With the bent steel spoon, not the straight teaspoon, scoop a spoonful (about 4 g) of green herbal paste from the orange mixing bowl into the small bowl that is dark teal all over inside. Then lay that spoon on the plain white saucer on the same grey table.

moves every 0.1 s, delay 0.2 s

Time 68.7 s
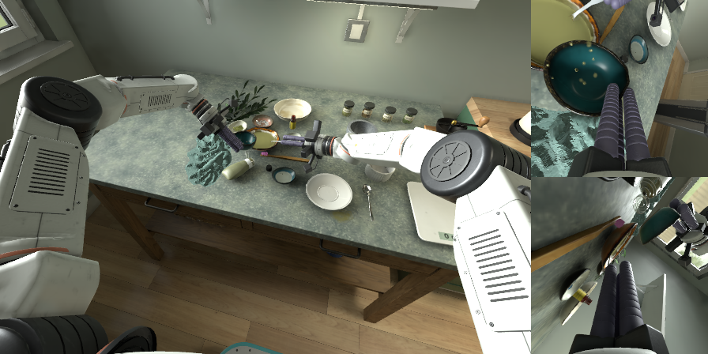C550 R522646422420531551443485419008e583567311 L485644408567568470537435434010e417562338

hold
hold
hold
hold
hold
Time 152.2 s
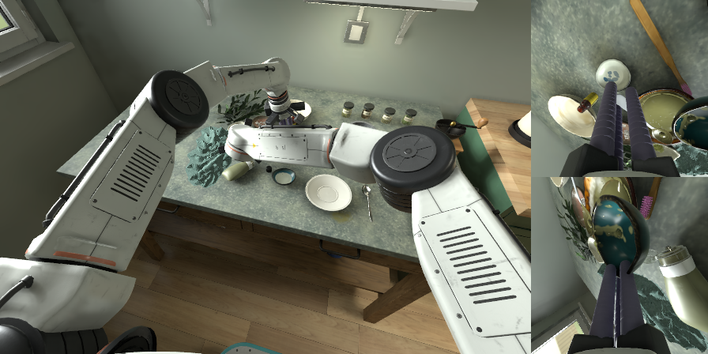C549 R485648419490568573571556458010e561568313 L527648435525596513442526423018e464561343

hold
L500490497500500503500
R501498501501500500500 L500483496501500506500
R503498511 L501483496
R505498520 L500490496
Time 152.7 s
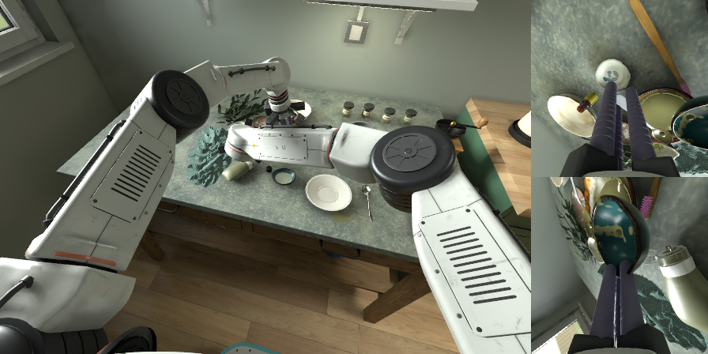C550 R486648419491568573571556457010e561568313 L527647435524596513442525423018e465561342

R504499521
R502498516
R502497507 L500500497
R502497500
hold
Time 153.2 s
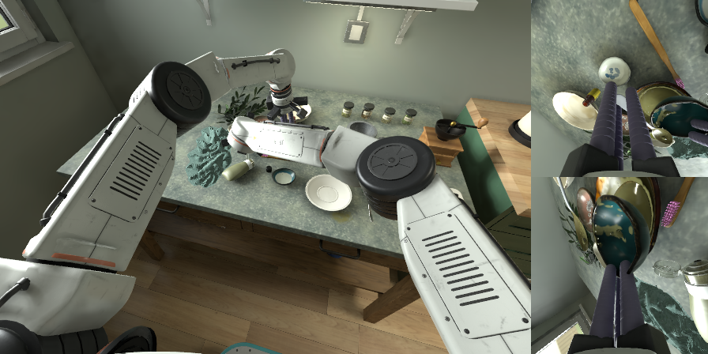C550 R487648429491567573571556458010e556573312 L527642434520597514441523423018e466557341

L500498498
hold
hold
hold
hold
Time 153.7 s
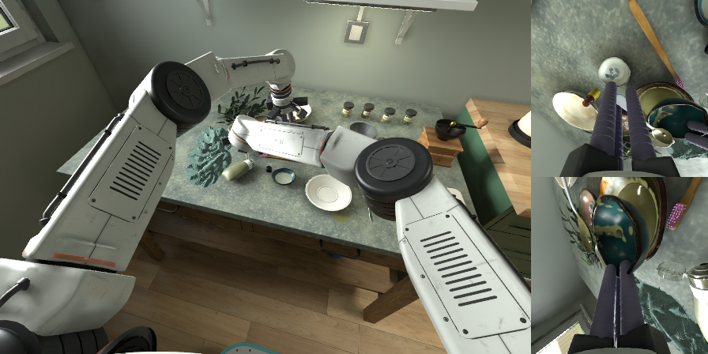C549 R487648429490567573571556458010e556574313 L527642434520597514441523423018e465557342

hold
hold
hold
hold
hold
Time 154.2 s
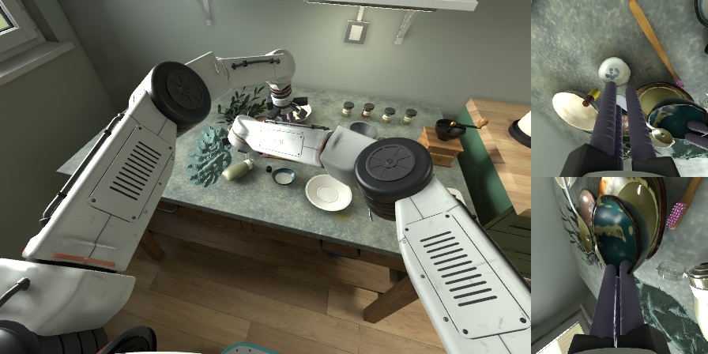C550 R487648429490567573571556458010e556573313 L527642434520597514441523423018e466557342

hold
hold
hold
hold
hold
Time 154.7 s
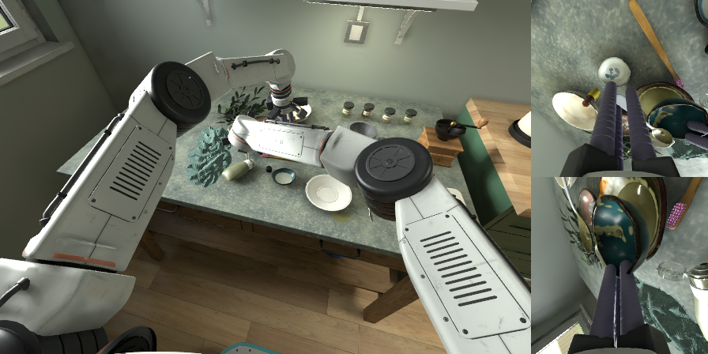C550 R487648429490567573571556458010e556573312 L527642434520597514441523423018e466557342

hold
hold
R500498498 L500492499497499493500e493514503
R500498498499500499500 L500486500494498486500
L497484502494498483500
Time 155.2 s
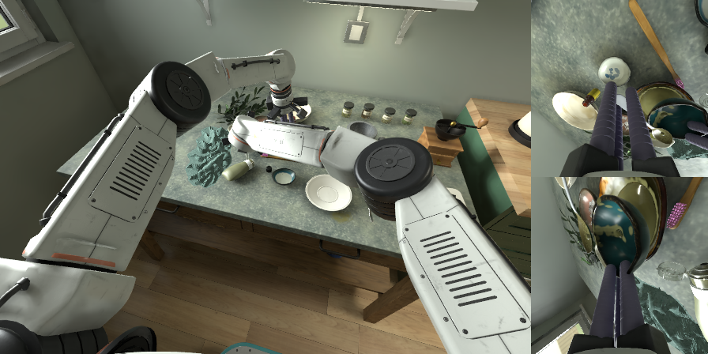C550 R487648429490567573571556458010e556573312 L527642434520597514441523423018e466557342

R499498498500500500500 L498484501494498482500
L497483500494498482500
R502498498 L497484500495498483500
L498490499497499489500
R501498496 L500496497499500497500
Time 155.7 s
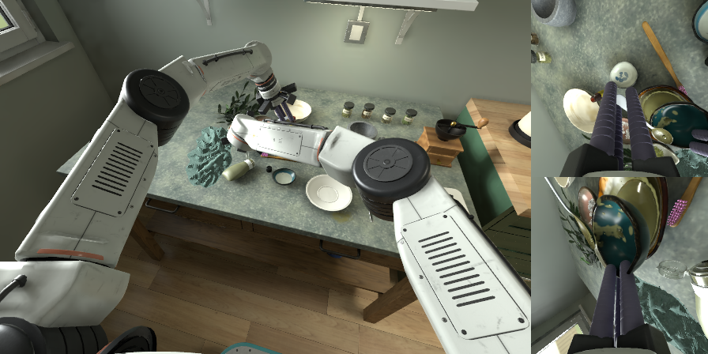C550 R487648429491568573571556457010e556574312 L526634436551586504453531417018e452563344

R499498487 L503501495503501506500
R498498478 L505505493507502512500
R498497473 L504507493508503513500
R498497475 L501511493508503512500
R498499484 L500521495
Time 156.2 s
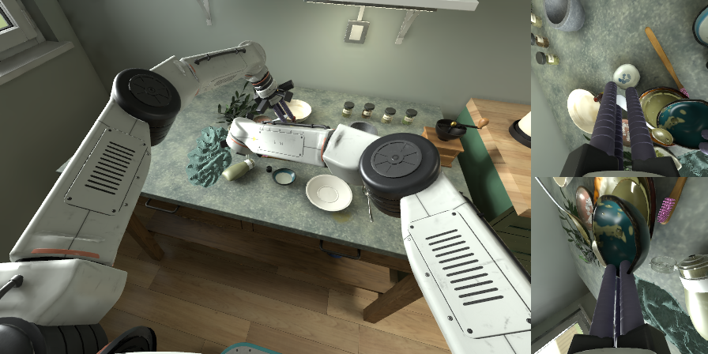C550 R486648424490568573571556458009e559570312 L527634435549587506452533419018e452560343

R499500494 L500529497
R500500500 L500534499500500500500
R501500501 L500531499e507527504
R502499501 L501523498501500501500
R502498501 L501515497
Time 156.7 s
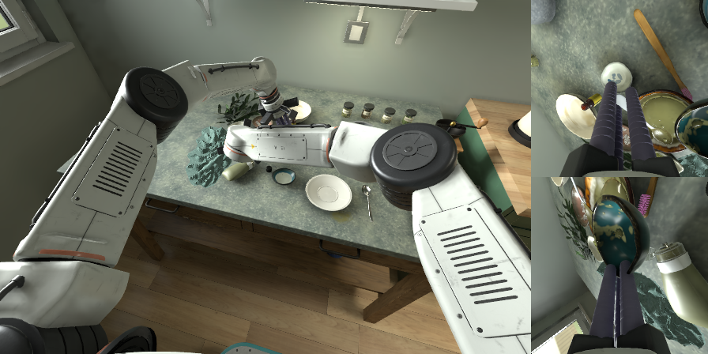C549 R485648418491568573571556457010e561567313 L527647434540591510446532422018e455562344

L500507497
hold
hold
hold
L501499498
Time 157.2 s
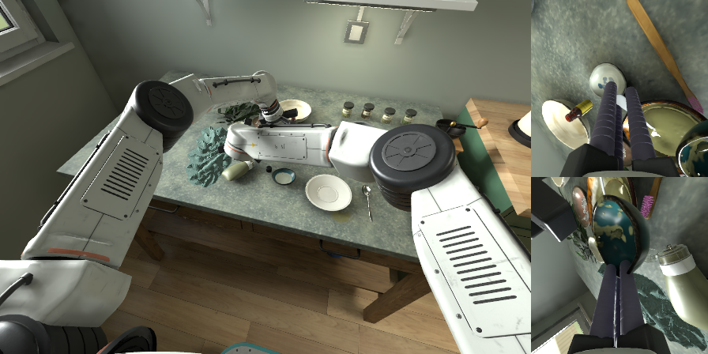C549 R485648419491568573571556457010e561567313 L527656434539591511446533423018e456567344

L501499498500500501500
L501500498500500504500
L501499498501500508500
L501494497502500513500
R501499498 L500484498502500515500
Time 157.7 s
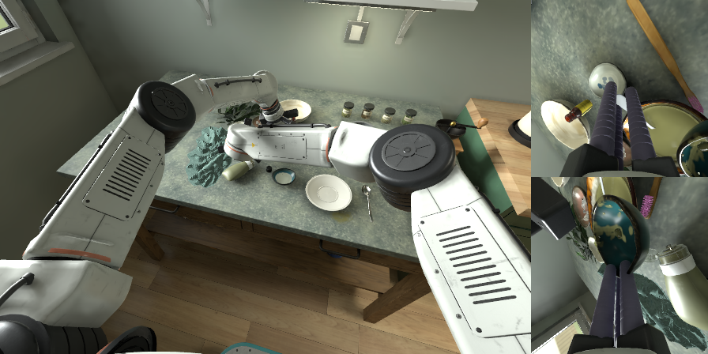C549 R485648419491568573571555457010e561567313 L527656434535593511445530422018e459567344

R501499499 L500466498502500510500
R501499503 L500455497501500504500
R503499516 L499466498
R505499529
R505499524
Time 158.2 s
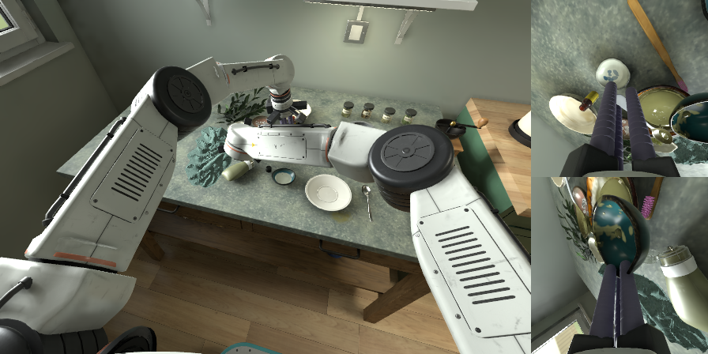C549 R485648420491568573571556457010e560568313 L527643434520597514440523423018e465558342

R504498509
hold
hold
hold
hold
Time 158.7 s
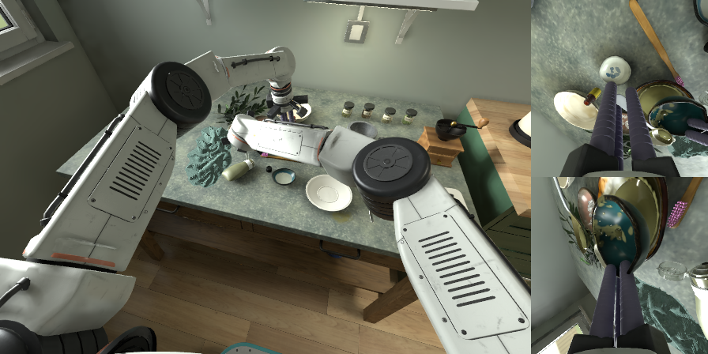C550 R487648429491568573571556457010e556573312 L527641434520597513440523423018e466557341

hold
L499500498
R501498498
hold
hold
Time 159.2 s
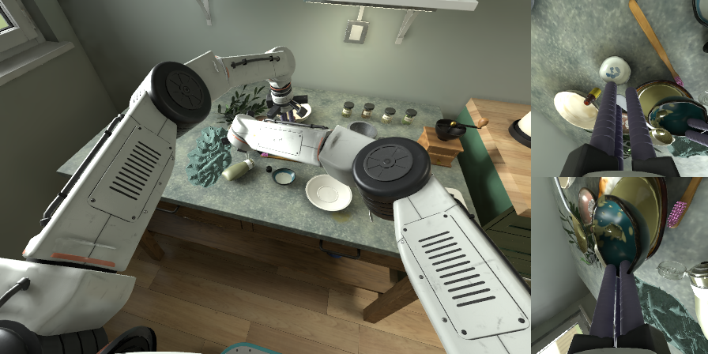C550 R487648429491568573571556457010e556573312 L527641434520597513440523423018e466557341

hold
hold
hold
hold
hold
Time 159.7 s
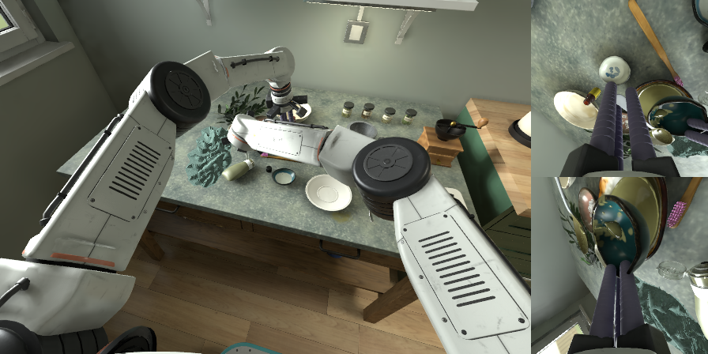C550 R487648429491568573571556457010e556573312 L527641434520597513440523423018e465557342

hold
hold
hold
hold
L501494499498498493500
